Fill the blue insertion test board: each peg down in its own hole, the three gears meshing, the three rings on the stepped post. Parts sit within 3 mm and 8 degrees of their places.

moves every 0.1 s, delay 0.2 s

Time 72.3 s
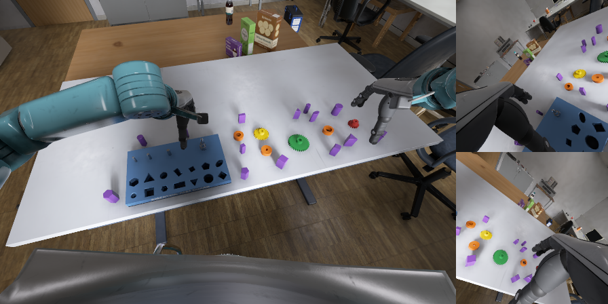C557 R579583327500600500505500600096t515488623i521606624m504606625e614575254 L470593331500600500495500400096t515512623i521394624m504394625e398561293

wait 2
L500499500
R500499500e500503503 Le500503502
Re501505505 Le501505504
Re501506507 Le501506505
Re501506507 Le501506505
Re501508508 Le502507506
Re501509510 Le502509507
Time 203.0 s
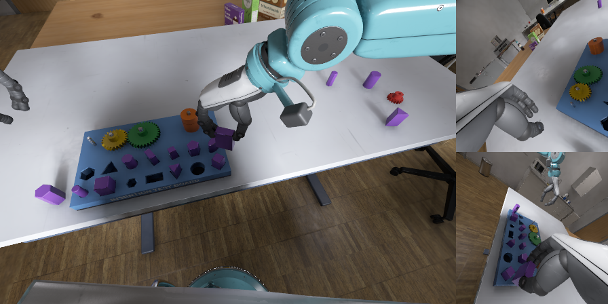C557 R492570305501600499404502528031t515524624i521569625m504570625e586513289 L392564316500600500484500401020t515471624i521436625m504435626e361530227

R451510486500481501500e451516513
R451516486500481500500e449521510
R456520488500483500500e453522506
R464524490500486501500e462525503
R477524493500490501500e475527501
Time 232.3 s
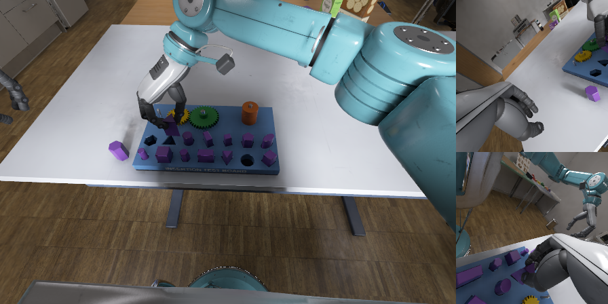C557 R463578321499600500411499455014t515532624i522560625m504562625e543534297 L392564316500600500484500401020t515471624i521436625m504435626e361530227

hold
hold
R501500500
hold
hold
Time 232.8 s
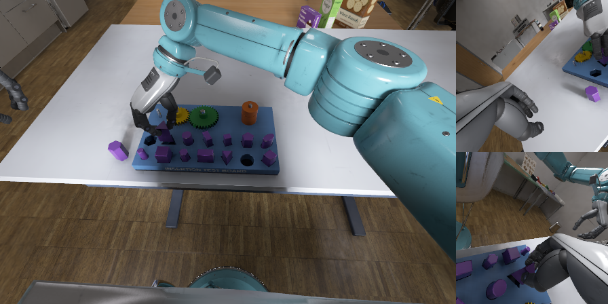C557 R459583321499600500413500451014t515532624i522560625m504562625e537536296 L392564316500600500484500401020t515471624i521436625m504435626e361530226

R501501500501501501500
R501503500502502502500
R501503500502502502500
R501503500
R500504500
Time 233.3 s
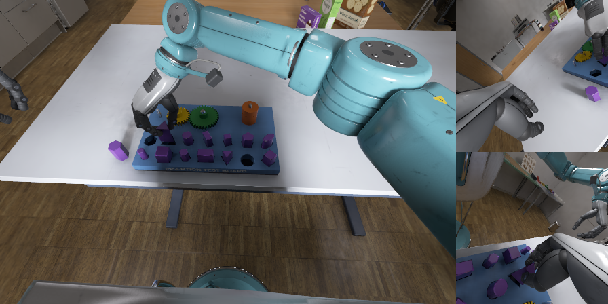C557 R459584322498600502412499453014t515532624i522560625m504562625e539536296 L392564316500600500484500401020t515471624i521436625m504435626e361530226

R500505500
R500506500
R500506500
R500506500
R500506500
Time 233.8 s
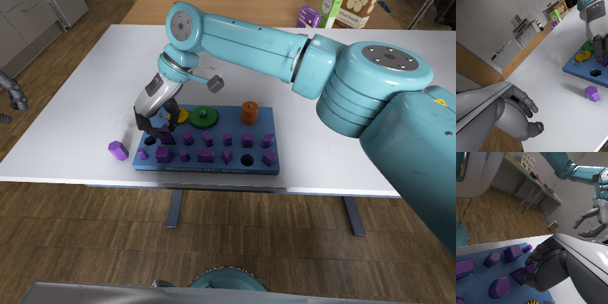C557 R459586321497600503412499453014t515532624i522560625m504562625e540538297 L392564316500600500484500401020t515471624i521436625m504435626e361530226

R500506500
R500505500
R500505500
R500506500
R500506500
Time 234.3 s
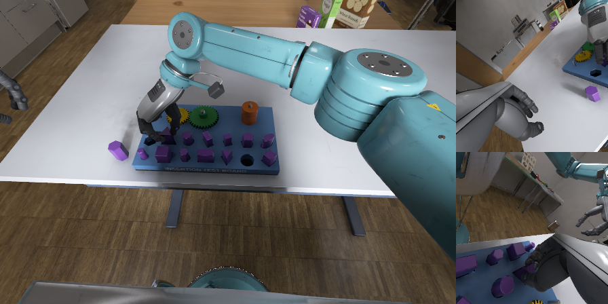C557 R460589321497600503412499453014t515532624i522560625m504562625e540540296 L392564316500600500484500401020t515471624i521436625m504435626e361530226

R500504500
Rt500517494i499490497m500492497
hold
hold
Rt501511497i499494498m501495498
R500501501t500502500i500499500m500499500
